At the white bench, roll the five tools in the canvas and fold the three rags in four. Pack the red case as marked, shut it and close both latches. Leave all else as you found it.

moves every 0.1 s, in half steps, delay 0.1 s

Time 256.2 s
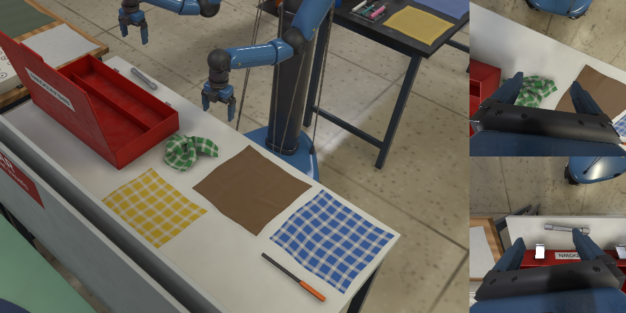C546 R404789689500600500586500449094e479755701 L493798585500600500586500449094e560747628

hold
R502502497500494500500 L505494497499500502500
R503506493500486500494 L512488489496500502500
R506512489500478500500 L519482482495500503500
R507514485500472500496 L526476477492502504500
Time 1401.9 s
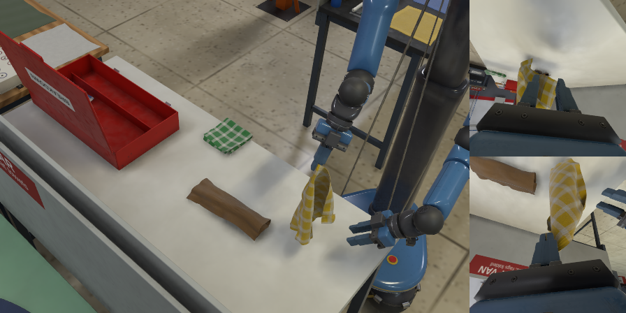C546 R561750476465586462593526473002e605742562 L593799457429566523469500405034e681749507

hold
hold
hold
R500498500499498502500
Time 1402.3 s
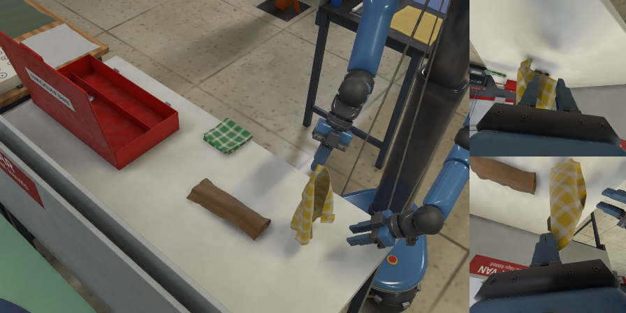C546 R561750476465586462593526473002e605742562 L593799457429566523469500405034e681749507

R500498500502494504500
R500498500503488505500 L503498500
R500498500507482508500 L504498501
R500498500510478510500 L504500501
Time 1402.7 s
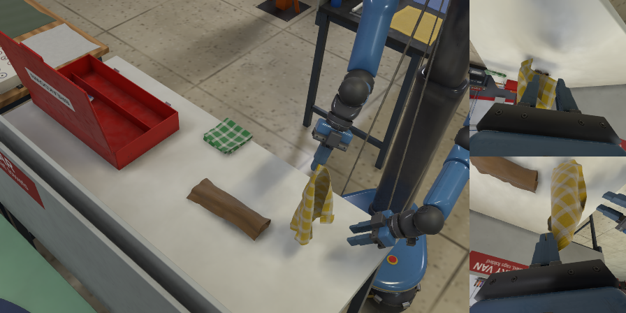C546 R561750476465585461593529480002e605743563 L593799456429566523469500405034e681749507

R500496500510476510500 L504500501
R502498501508476512500 L504500501
R502498501508478512500 L504500501
R500498500510478510500 L504500501
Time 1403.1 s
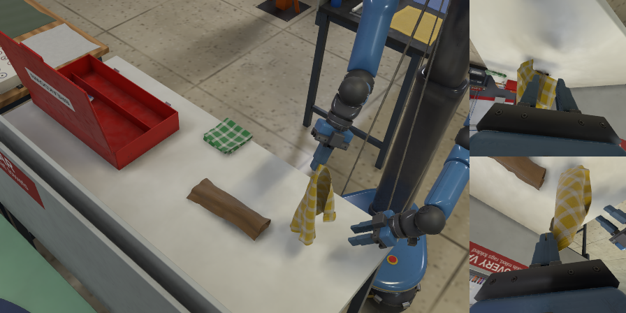C546 R562749476465585461592538499002e605743563 L594799457429566523469500405034e681749508

R500496500510476510500 L506500499
R500496500508476512500
R500498500508476512500 L503498500
R500498500510476510500 L504498501
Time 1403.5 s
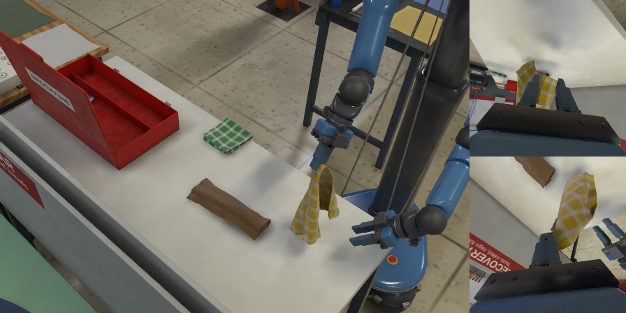C546 R561749476464585461587545519002e605743562 L595799456429566523469500405034e682750508

R502498501510478510500 L504500501
R502496501510478510500 L504500501
R500498500508476512500
R500498500508476512500 L503498500
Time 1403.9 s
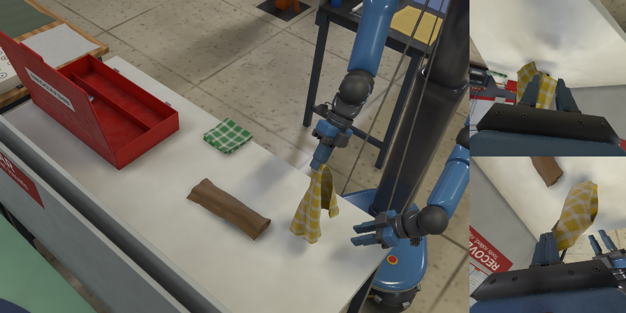C546 R562748476465585461578550537002e605742562 L596799457429566523469500405034e682750508

R499498502510478510500 L504498501
R500496500510478510500 L504500501
R500498500510476510500 L504500501
R502498501510476510500 L506498499
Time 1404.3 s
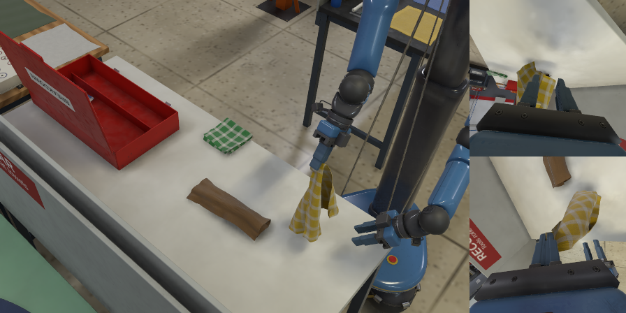C546 R561748476465585460565553554002e605742562 L596799457429566523469500405034e683750508

R502498501508478512500
R500498500508478512500 L504500501
R500498500510476510500 L504500501
R500498500510476510500 L504500501
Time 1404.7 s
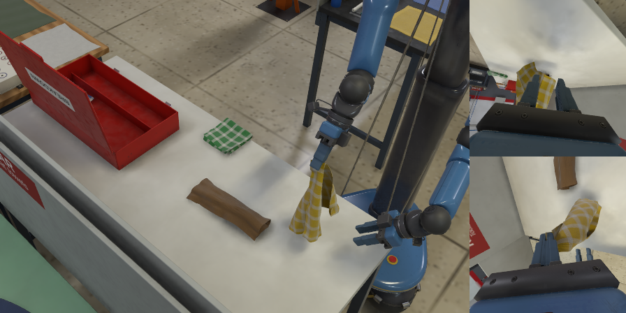C546 R561748476464584460550553568002e605742562 L597799457429566523469500405034e683750509

R499498502510478510500 L504500501
R499498502510478510500 L504500501
R502498501508476512500 L504500501
R502498501510476513500 L504500501
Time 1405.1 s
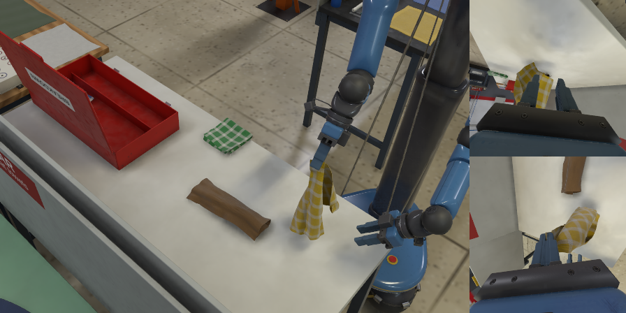C546 R561747476465585460532551580002e604742562 L598799457429566523469500405034e684750509

R500498500511478512500 L504498501
R500498500510478510500 L504498501
R500498500508478509500 L504500501
R500498500508480509500 L503500500
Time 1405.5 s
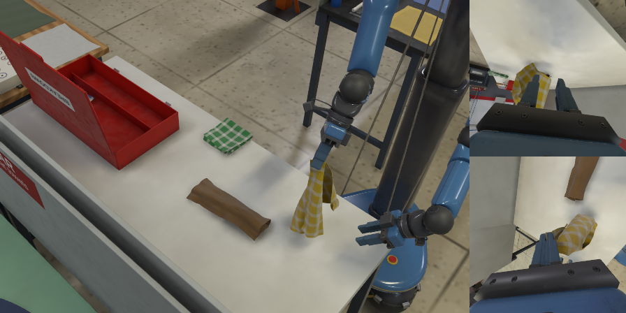C546 R561747476464585460513547588002e605742562 L599799457429566523469500405034e684751509

R502498501507484508500
R502498501505488507500 L502498501
hold
hold
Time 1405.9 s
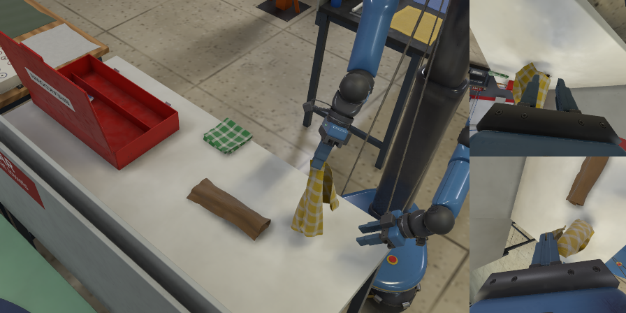C546 R561747476464584460500543590002e605742562 L600799457429566523469500405034e685751510

R500500500
R500500500500498500500 L500500500
hold
hold
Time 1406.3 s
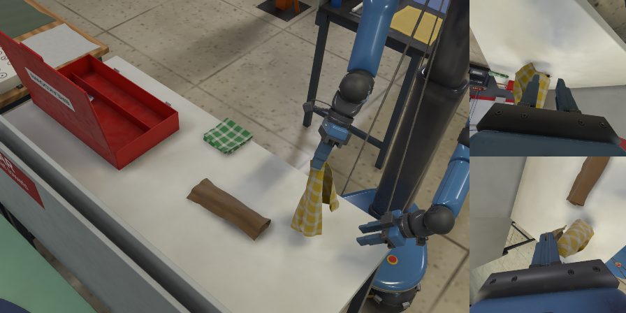C546 R561747476465584460500543590002e605742562 L600799457429566523469500405034e685751510

hold
L502492507500496500500
L505484517500490500500
L507478526500484500500
L511472532498480499500
